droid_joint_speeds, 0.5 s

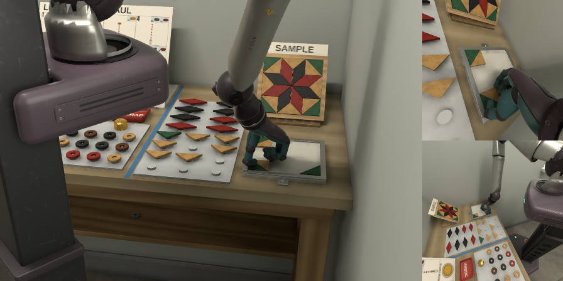R joints 27 75 20 115 16 -42 -32, 445 -25 4, -10 2 -99, 98 -18 -10, 21, tips 17 22 106, 17 72 107, 6 43 74, -10 41 66, -22 39 59. Torso joints 900. Base. Camera -315 -735 608, 57 68 -46, 76 -65 0

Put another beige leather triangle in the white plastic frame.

[-0.02, -0.10, 0.03, 0.21, -0.17, -0.07, -0.07, 0.78, 0.000, 0.000, 0.000, -0.002, 0.000, 0.000, 0.000, 0.000, 0.000, 0.000, 0.000, 0.000, 0.000, 0.000, 0.000, 0.001, 0.000, 0.000, 0.000]
